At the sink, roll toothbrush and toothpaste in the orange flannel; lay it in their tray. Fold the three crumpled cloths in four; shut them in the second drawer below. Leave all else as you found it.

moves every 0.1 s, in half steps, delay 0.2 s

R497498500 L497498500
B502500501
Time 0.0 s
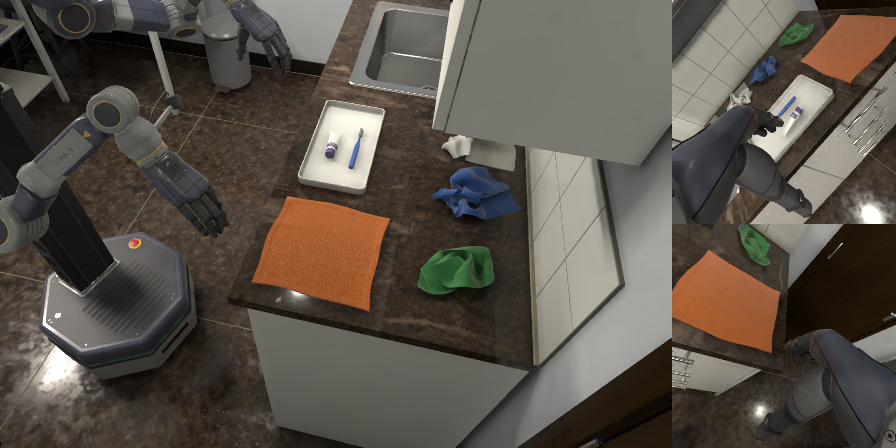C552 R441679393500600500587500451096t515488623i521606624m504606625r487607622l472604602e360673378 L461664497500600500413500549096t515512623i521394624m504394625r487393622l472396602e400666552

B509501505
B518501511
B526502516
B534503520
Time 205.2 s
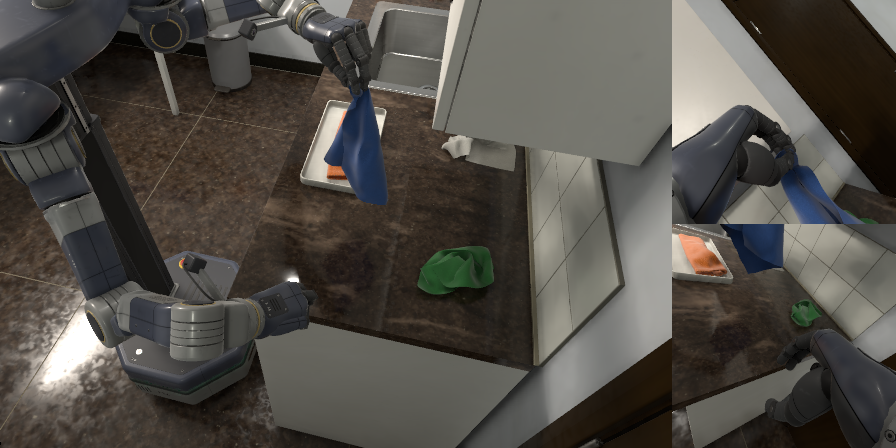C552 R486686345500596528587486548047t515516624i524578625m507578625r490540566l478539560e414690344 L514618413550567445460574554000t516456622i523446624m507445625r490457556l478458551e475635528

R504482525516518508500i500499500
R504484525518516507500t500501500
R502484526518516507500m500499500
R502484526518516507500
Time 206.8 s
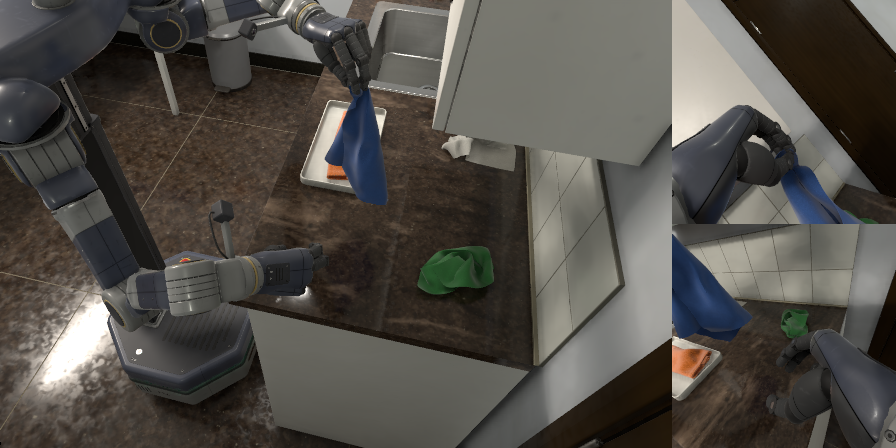C552 R491672368507567574600498492039t515520624i524574625m507574625r490540566l479539559e416697354 L514618413550567445460574554000t516456622i523446624m507445625r490457556l478458551e475635528

hold
R498498501500500500500
Ri500499500l500499500
Rm500499500r500500499
R494498502503504498500 L496498501500498500500
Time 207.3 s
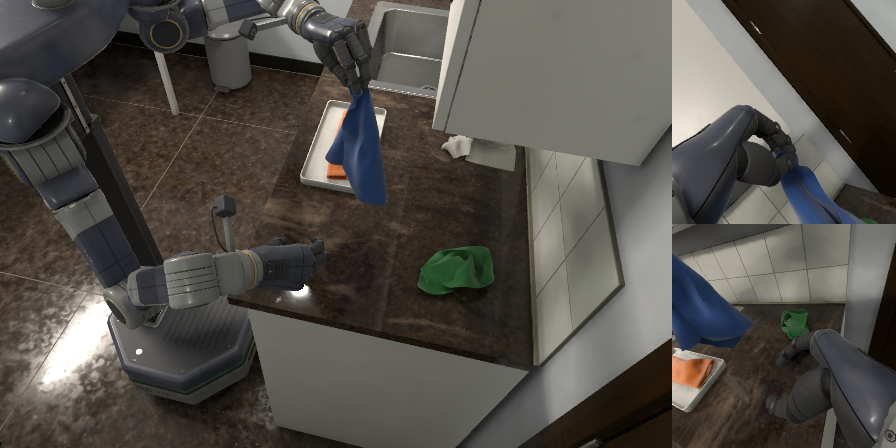C552 R491671370509564576599500488040t515519624i524575625m506575625r490540567l479540559e415698356 L514618413550567445460574554000t516456622i523446624m507445625r490457556l478458551e475635528

R491496504507508492500t500501500 L497496500500496500500
R489496506510512490500 L496494498501494502500
R488494507512514489500 L496492498501492502500
R486494508515516486500i500499500 L498492497500492503500
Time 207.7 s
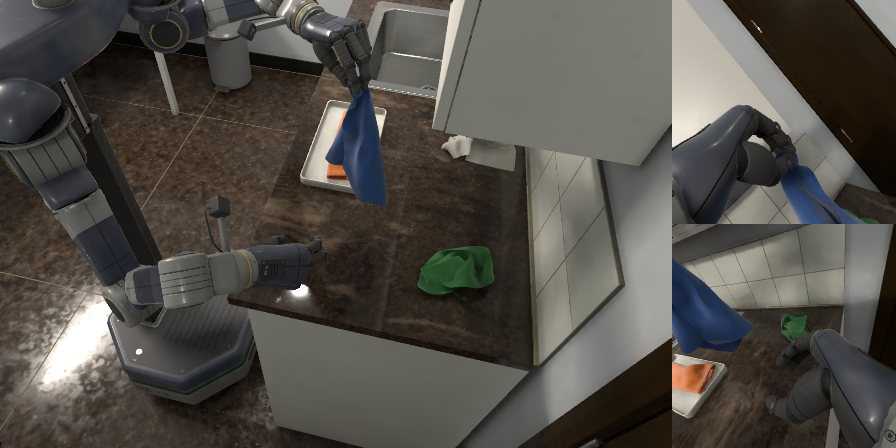C552 R491670371514561578599497484039t515520624i524574625m506574625r490540566l479539559e414700358 L514618413551567446459574553000t516456622i523446624m507445625r490457556l478458551e475635527

R486494511516518485500t500501500i501500500 L496492495500492503500e504480489
R485494514517518482500i500499500m500499500 L496490495502490503500e506476485
R484494515517520482500 L496490495502490503500e508484481
R484494515518522481500 L495490494501490504500e508486481
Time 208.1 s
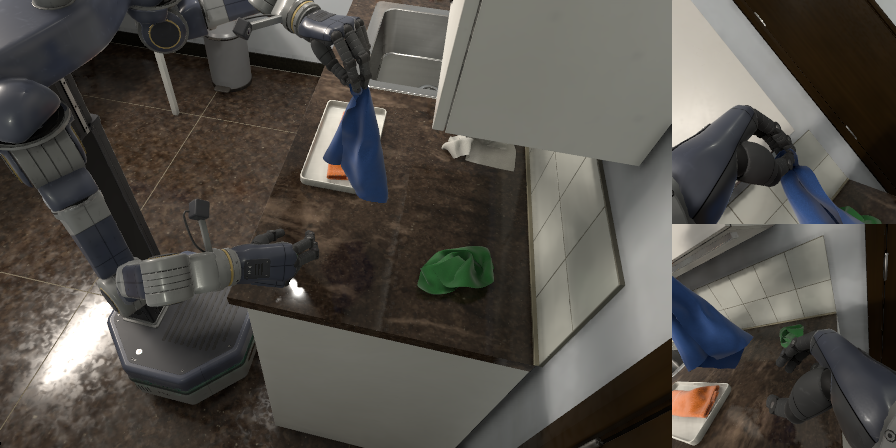C552 R489669373531550581595489470038t515520624i524573625m506574625r490540566l479539559e407705366 L514616412553568450454573551000t516456622i523446625m507445625r490457556l478458551e476631525

R485494514518522481500 L496490495501488504500e507482480
R487494515518522481500i500499500m500499500 L495488494501488504500e506476478
R488494517517522479500t500501500i500500501 L495488494502488503500
R491496517515522481500t500505499i500498500m500498499 L497488492504488505500
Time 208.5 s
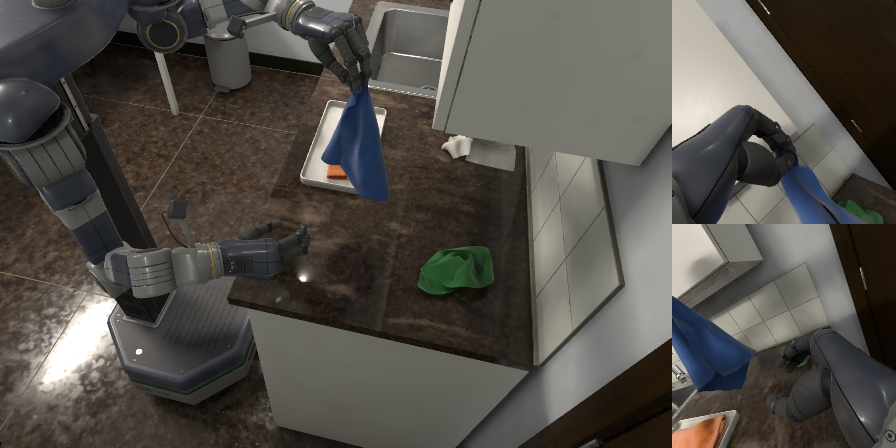C552 R487667376550533580586481453037t515521624i524573625m506573625r490540566l479539559e396711379 L514614411555571455448571548000t516456622i523446625m507445625r490457556l478458551e478627520

R491496517514522482500t500501500i500499500m500499500 L497488492502486506500
R492496516512522483500 L495488494501486504500
R495498516511520482500t500499500i500499500m500501500 L495488494502486503500
R498498517509520483500m500500501 L497488492501486504500
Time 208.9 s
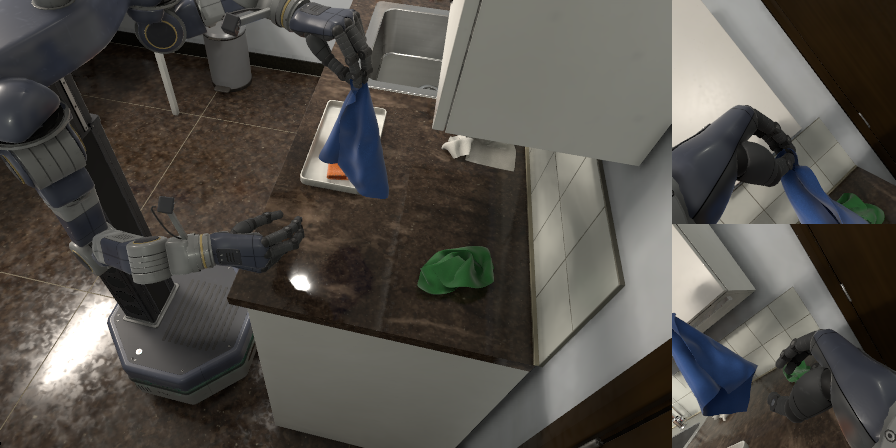C552 R485666379567516573574476437033t515523624i524571625m506571625r490540566l479539559e382712393 L513612409556574462440568543000t516456622i523446625m507445625r490457556l478458551e479621515

R499498518508522484500t500501500m500499500 L496488491501488504500
R500498520507522482500m500499500 L496488491504488505500
R500498520507522482500 L495488494504488505500e505488466
R498500511504514489500 L496492498500492503500
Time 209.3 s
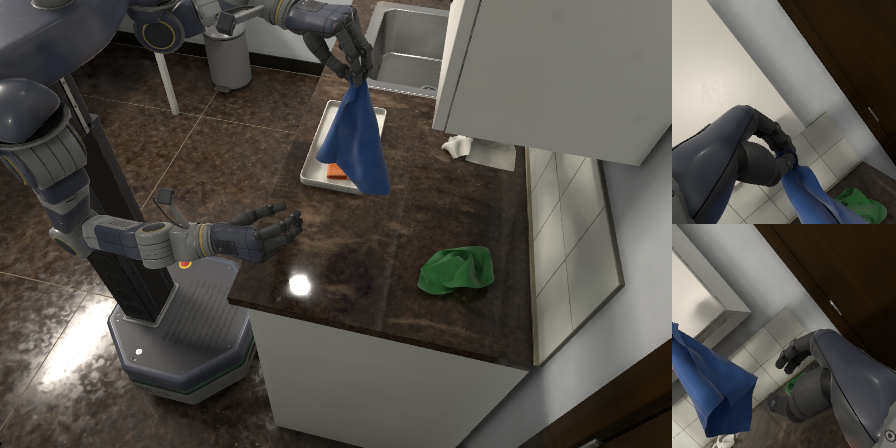C552 R486665382579502561559472425033t515523624i524571625m506571625r490540566l479539559e369709401 L513610408557576468434565538000t516456622i523446625m507445625r490457556l478458551e479616508

Rt500499500e489500486 L497498500
Re495504474
Re496504475
Re496502478 L497498500
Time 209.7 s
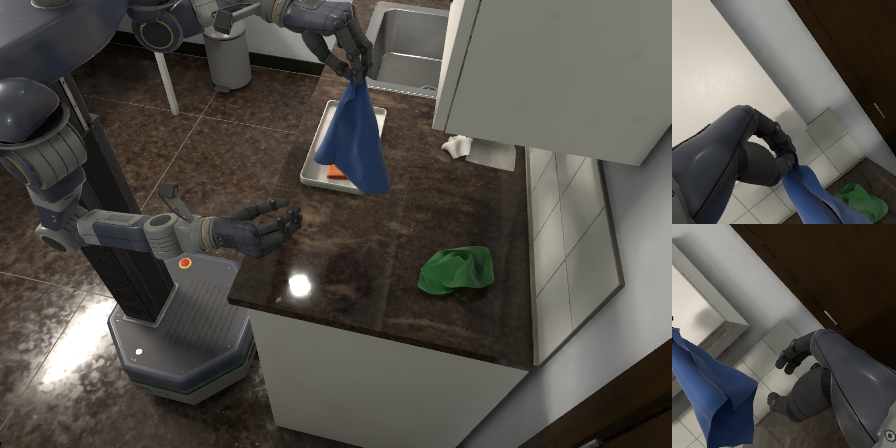C552 R486665384584495555551470419032t515523624i524570625m506571625r490540566l479539559e363707402 L513609407557577471431564535000t516456622i523446625m507445625r490457556l478458551e480615504

R498498501e496502478
R500498503502502499500t500501500e494500479
R501500512504512492500e487498477 L498494497501494502500e502498483
R501500522505522484500e486498475 L496490495502490503500e503496468
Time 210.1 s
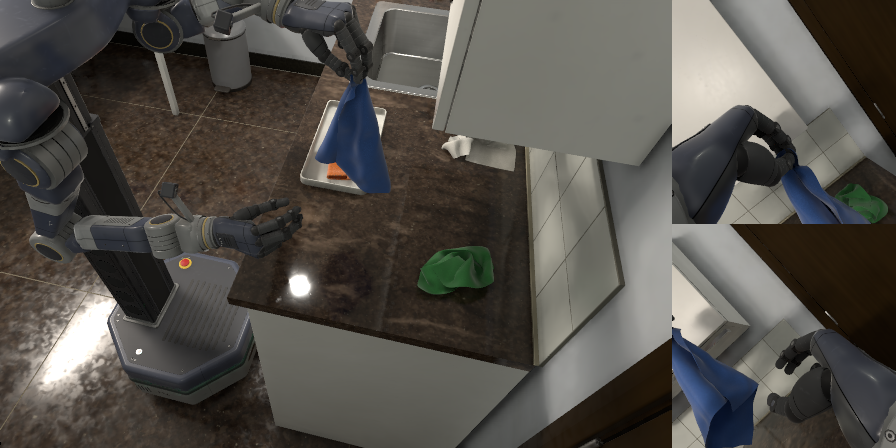C552 R486664384584495555551470419033t515522624i524570625m506571625r490540566l479539559e362707397 L513609407557577471431564535000t516456622i523446625m507445625r490457556l478458551e480615504

R501498527505524481500e499502478 L495488494502488503500e502496463
R502502526505526481500t500501500i500499500m500499500e512506483 L495488494501488504500e502496466
R505500526504524482500e523508485 L498490494501490504500
R505498526504522482500 L498492494501490504500
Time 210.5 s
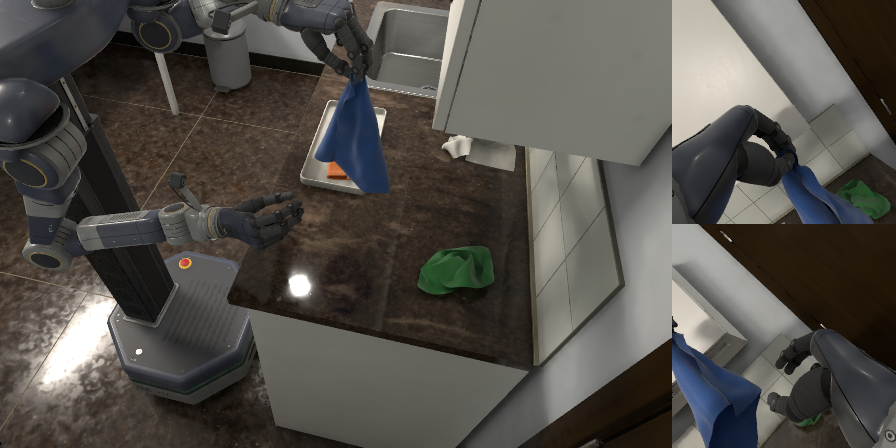C552 R487664388590483541534469411032t515523624i524570625m506571625r490540566l479539559e360707392 L513607406557579476427561530000t516456622i523446625m507445625r490457556l478458551e480614498

R504498525502522483500 L496492498502490503500e499494476
R504498522503520485500 L495492496501492502500e501502474
R503500518503518488500 L496492495501494502500
R502500516502516489500t500501500i500499500m500499500 L498494497501494502500
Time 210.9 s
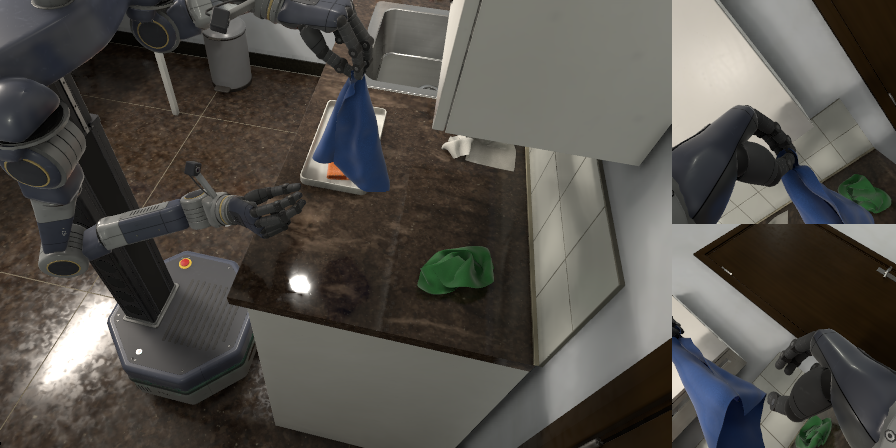C552 R489663393592470524514468406030t516524624i524570625m506570625r490540566l479539559e366709388 L512605405556581481423559525000t516456622i523446625m507445625r490457556l478458551e480612492

R501498514501512492500t499500500 L497496500501494502500
R500498510501508494500 L497496500
R499498506
Ri500501500
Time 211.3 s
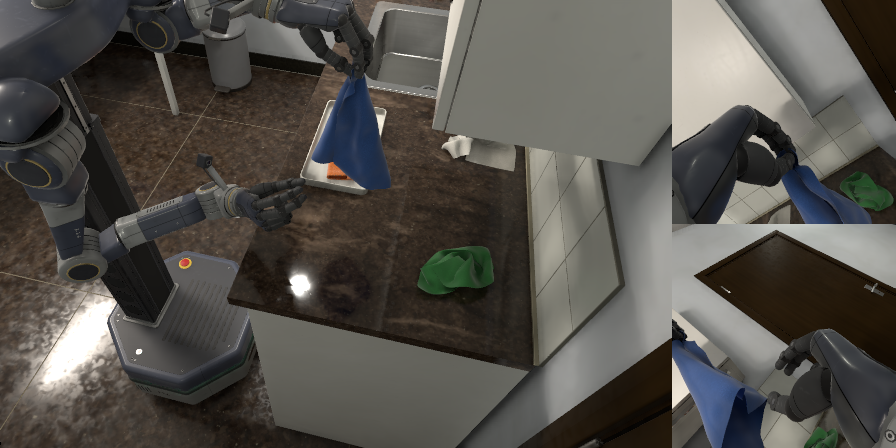C552 R490663396592463514502469405029t515524624i524569625m506569625r490540566l479539559e374711387 L512605404555582484421558522000t516456622i523446625m507445625r490457556l478458551e480611488

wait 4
R499500498
R498500497
hold
hold
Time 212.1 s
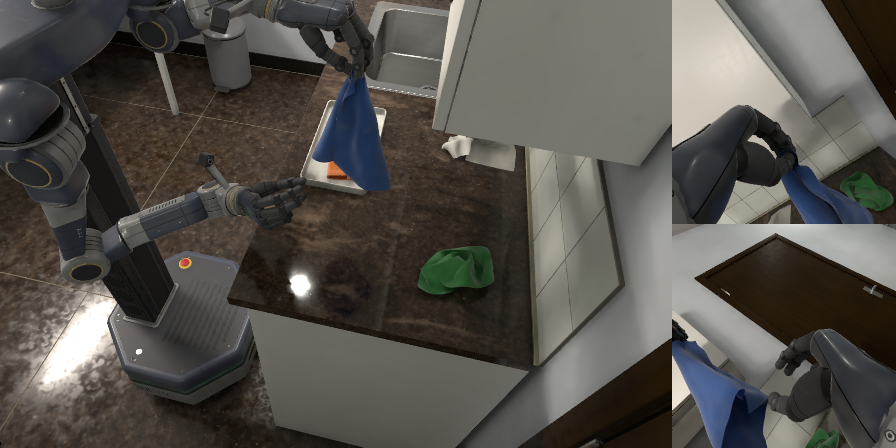C552 R490663396592463513501469405030t515524624i524570625m506569625r490540566l479539559e376711387 L512604404555582484421558522000t516456622i523446625m507445625r490457556l478458551e480611488

R500498503
R503498508502504499500
R507498512504508499500m500501500
R513496517506510498500
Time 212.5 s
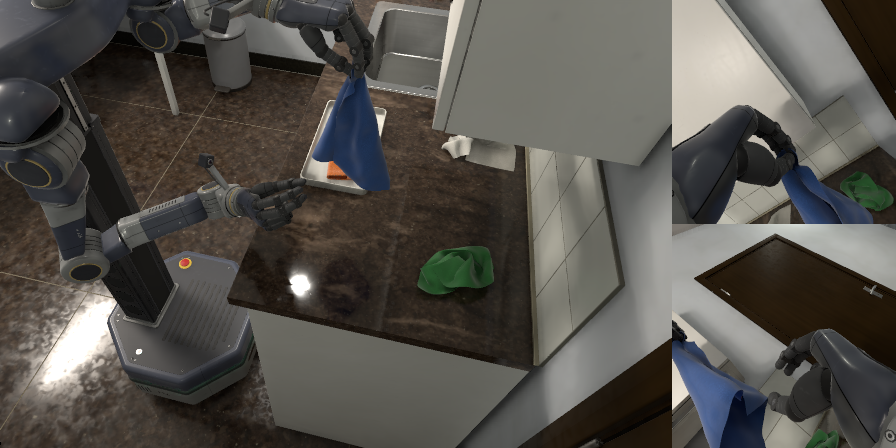C552 R490663396592463513501469405030t515524624i524570625m506569625r490540566l479539559e375711387 L512604404555582484421558522000t516456622i523446625m507445625r490457556l478458551e480611488

R518496524507512500500
R519496525507514500500
R521494527509516498500t500499500
R521494524509516498500
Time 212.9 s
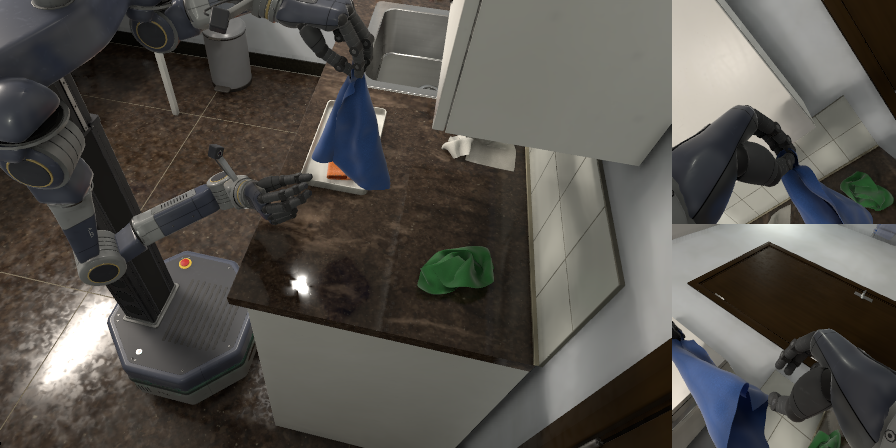C552 R493663399592461504493473404030t515524624i524570625m506570625r490540566l479539559e385712386 L512604404555582484421558522000t516456622i523446625m507445625r490457556l478458551e480611488

R519496521507514500500
R513496517506510501500
R508496514504506499500
hold
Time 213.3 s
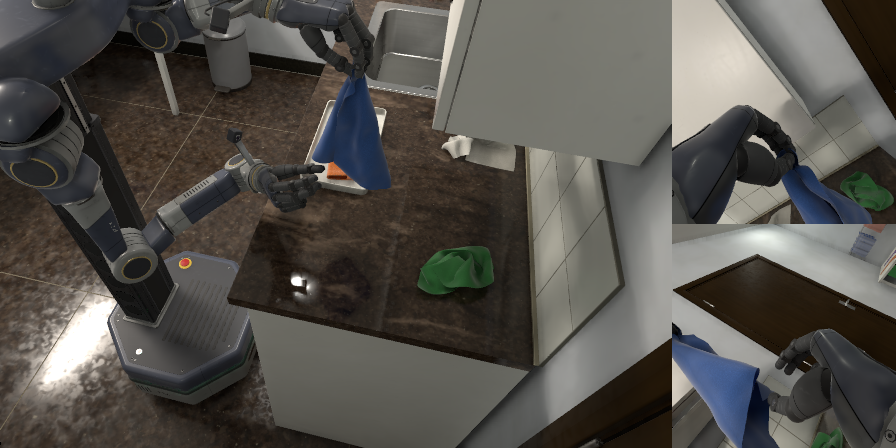C552 R498662404592461491482479404031t515523624i524570625m506570625r490540566l479539559e400711388 L512604404555582484421558522000t516456622i523446625m507445625r490457556l478458551e480610488

R498498501500502500500
hold
hold
R506496498
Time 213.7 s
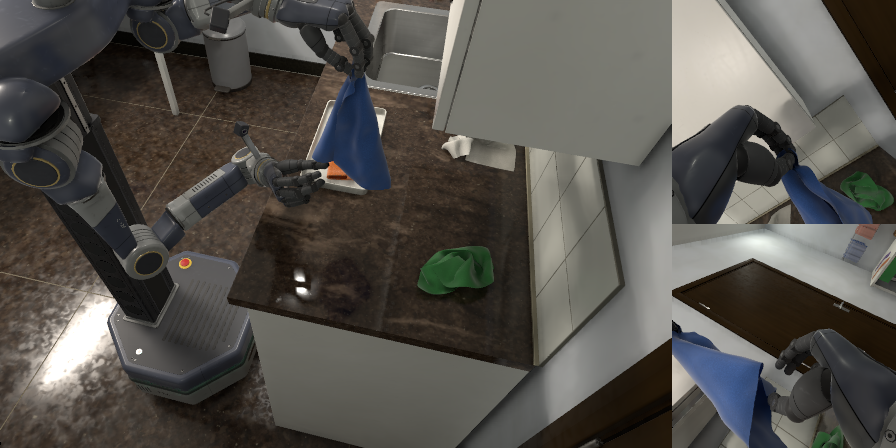C552 R499662406591461488479481404031t515523624i524570625m506570625r490540566l479539559e405710390 L512604405555582484421558522000t516456622i523446625m507445625r490457556l478458551e480610488

R515492496t500501500i500499500
R522490496
R526488495
R528486497t500501500m500499500
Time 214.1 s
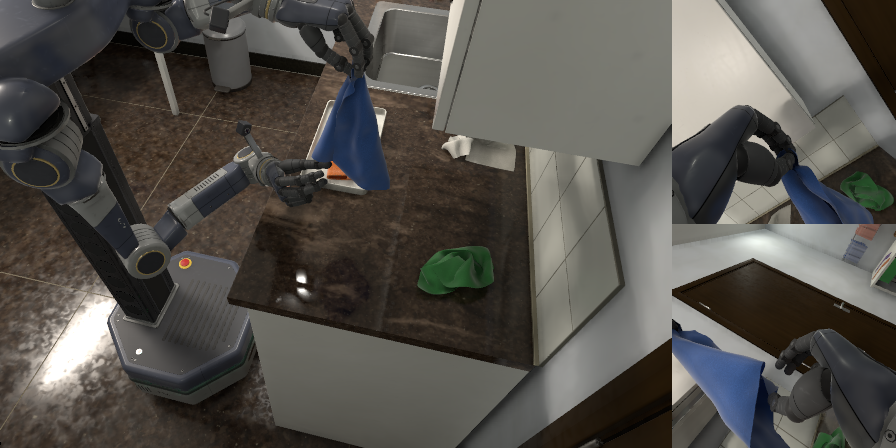C552 R501661405591461487478481404031t515523624i524569625m506570625r490540566l479539559e406709390 L512604404555582484421558522000t516456622i523446625m507445625r490457556l478458551e480610488

R526488498i500499500
R520490497t501505499i500497499m500498499
R515492496t500501500i500499500m500499500
Ri500501500
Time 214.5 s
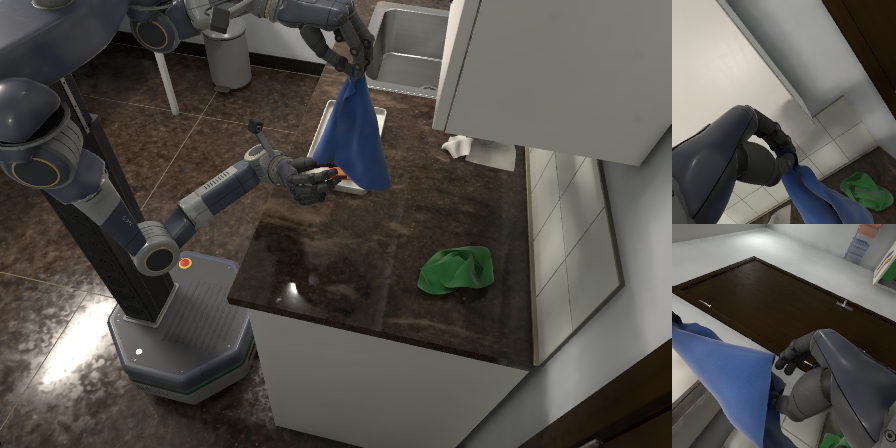C552 R507659404591461487478481404029t515525624i524569625m506569625r490540566l479539559e411708391 L512604404555582484421558522000t516456622i523446625m507445625r490457556l478458551e480610488

hold
R497498500i500501500
hold
hold
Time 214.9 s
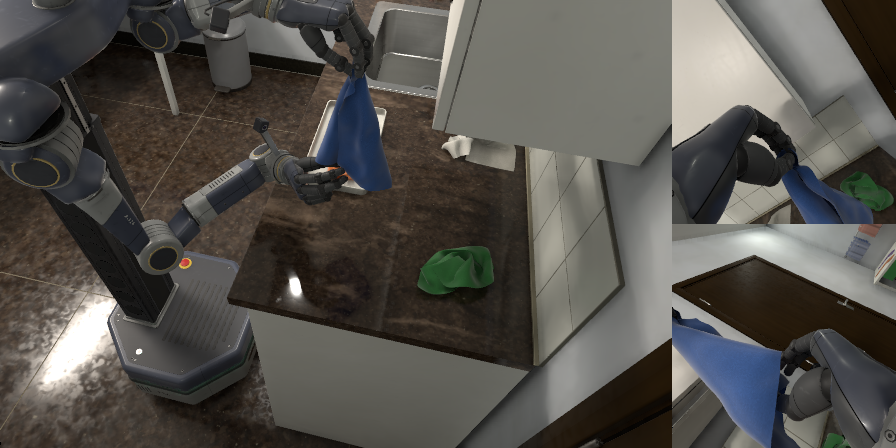C552 R510658404591461487478481404027t515526624i524568625m506568625r490540566l479539559e413707391 L512604404555582484421558522000t516456622i523446625m507445625r490457556l478458551e480610488

hold
hold
hold
R500498500t500502500i500498500m500498500
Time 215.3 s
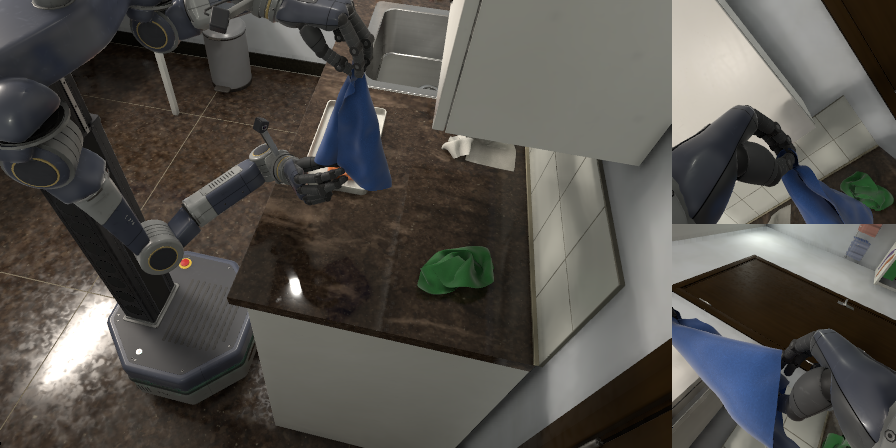C552 R510658404591461487478481404027t515526624i524568625m506568625r490540566l479539559e413707391 L512604404555582484421558522000t516456622i523446625m507445625r490457556l478458551e480610488

R502498499t500506499
R502498499t501512497i499495499m500495498r500500497l501501498
R502498499t501517495i499492498m500492497
R502498499r500500497l501500497
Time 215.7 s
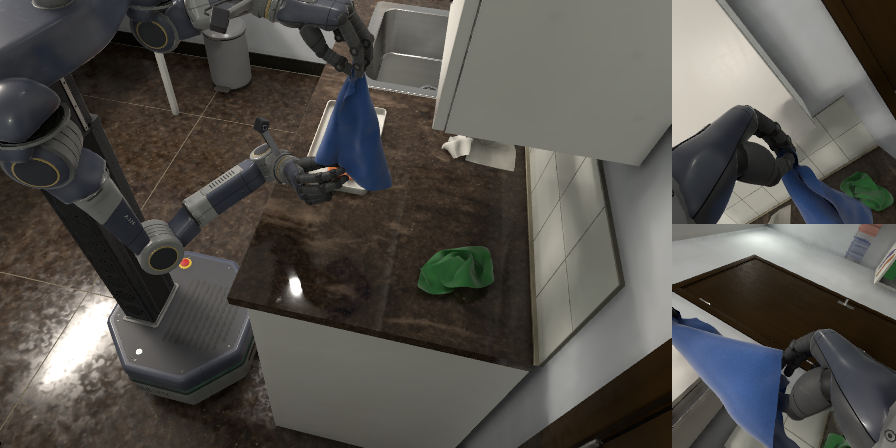C552 R510657404591461487478481404024t515528624i524567625m506567625r490540566l479539559e413707391 L512604404555582484421558522000t516456622i523446625m507445625r490457556l478458551e480610488

Ri500495499r500500497l500500498
R499500498i500497500m500497500r500500497l500500498
Rt500502500i500497500r500500497l500500498
Rt500502500m500497500r500500497l501501498
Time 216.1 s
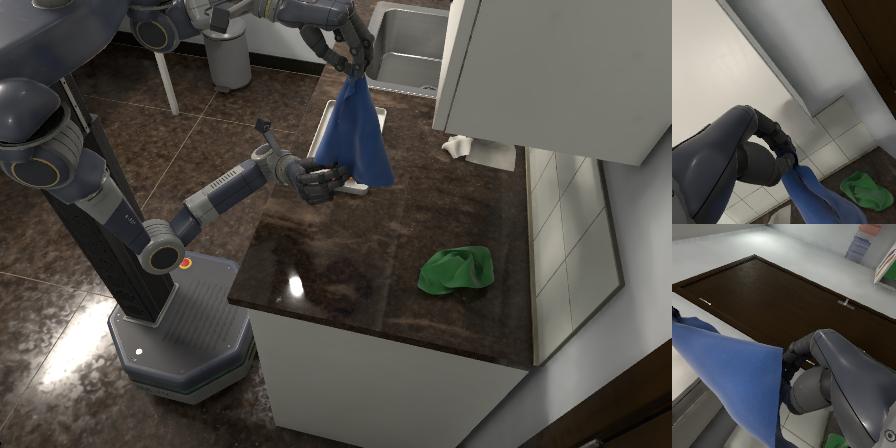C552 R511657404591461487478481404001t516544620i523559623m506559622r490540562l479539556e414707391 L512604404555582484421558522000t516456622i523446625m507445625r490457556l478458551e480610488

Rt500504499i500497499m500497499l500501498
Ri500497499m500496499r500501498l500501498
Rt500504499i500496499r500501498l500500498
Rl500501498
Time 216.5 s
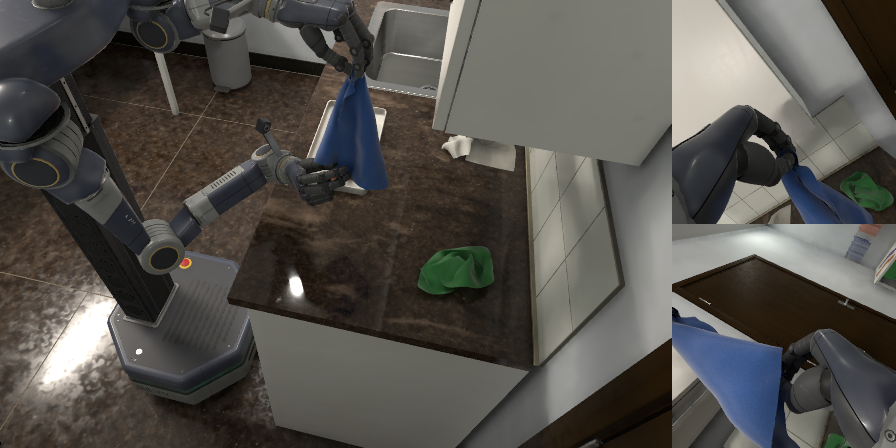C552 R511657403591461487478481404000t516545620i523557624m506557623r490540559l479540554e414707391 L512604404555582484421558522000t516456622i523446625m507445625r490457556l478458551e480610488

Rt500505499i499496499m499497499r499501499
hold
Ri499495499r499501499
Rt500505498m500497499r500502499
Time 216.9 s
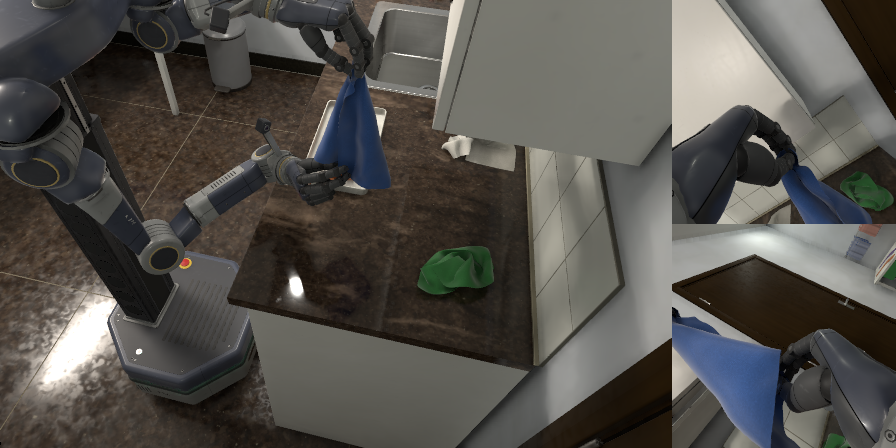C552 R511657403591461487478481404000t516545620i523557624m506556623r490541557l479541552e414707391 L512604404555582484421558522000t516456622i523446625m507445625r490457556l478458551e480610488

Rt500506498
Ri499494498m500497499
hold
Rm500496499
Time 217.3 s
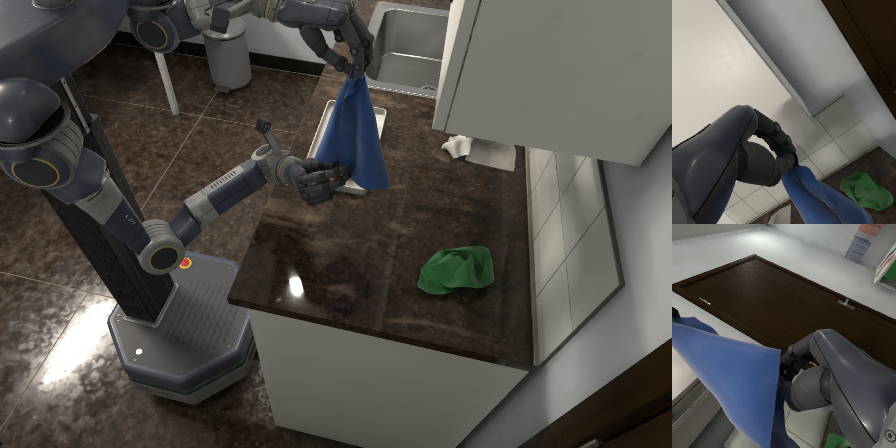C552 R511657403591461487478481404000t516545621i523557625m506555623r490543556l478541551e414707391 L512604404555582484421558522000t516456622i523446625m507445625r490457556l478458551e480610488

hold
Rt501507498
Ri499494498e497500510
Re489502521
Rt500507497i499493497m500496498e483504528
Re483504531
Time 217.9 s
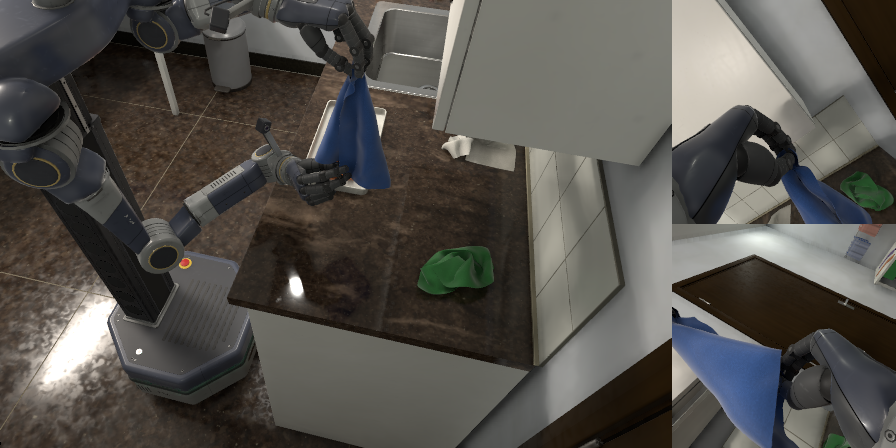C552 R511657403591461487478481404000t516546621i523557625m506554623r490543556l478541551e413707392 L512604404555582484421558522000t516456622i523446625m507445625r490457556l478458551e480610488

Re483502531
R497498500i499493498e485500529
Re486500528
Re487500530
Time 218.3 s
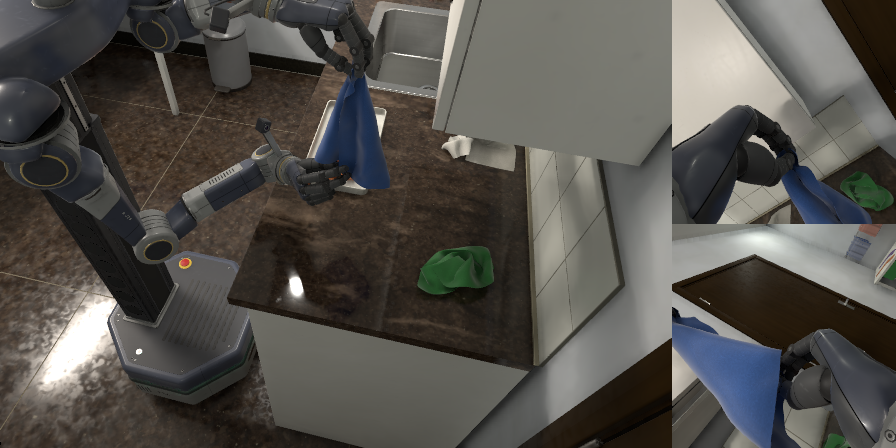C552 R511657403591461487478480404000t517546621i524557625m506554623r490543556l478541551e409708398 L512604404555582484421558522000t516456622i523446625m507445625r490457556l478458551e480610488

R497498500502500499500t500508497e486498531
Re486496531
Re487496530
Ri498493497m500495498e487494533
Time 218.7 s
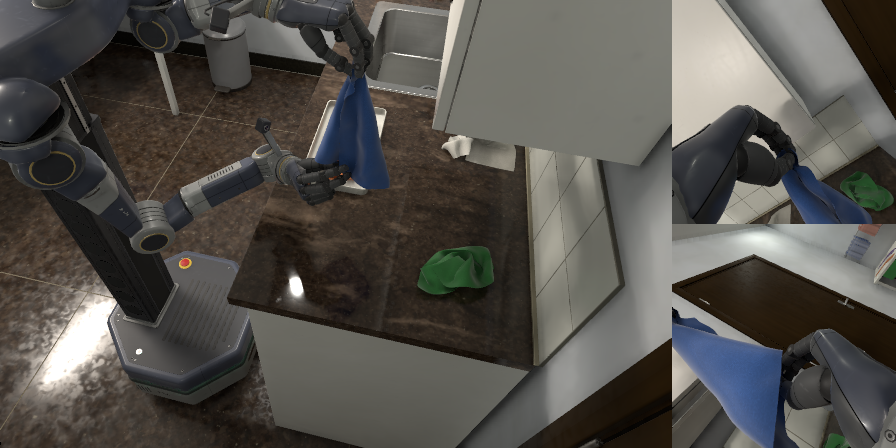C552 R511657403591461487479481404000t517546621i524556625m506554623r490543556l478541551e406708405 L512604404555582484421558522000t516456622i523446625m507445625r490457556l478458551e480610488

Re488492534
Re488492534
Re488490537
Re488488537
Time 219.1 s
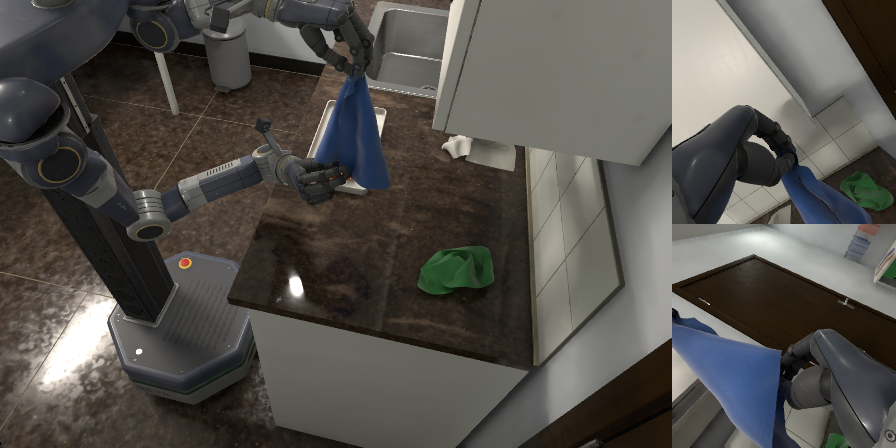C552 R511657403591461487479481404000t516546621i523556625m506554623r490543556l478541551e403706412 L512604404555582484421558522000t516456622i523446625m507445625r490457556l478458551e480610488

Re489486538
Re489484541
Re489480541
Re492478542
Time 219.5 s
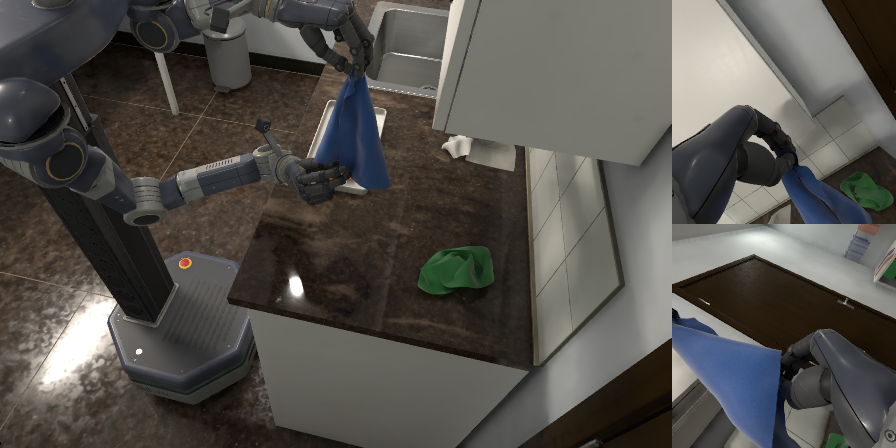C552 R511657403591461487479481404000t516546621i523556625m506554623r490543556l478541551e400704420 L512604405555582484421558522000t516456622i523446625m507445625r490457556l478458551e480610488

Re493476543
Re494474542
R496498495500496503500 L496500501498500501500
R493498490498490507500e482504499 L497502502
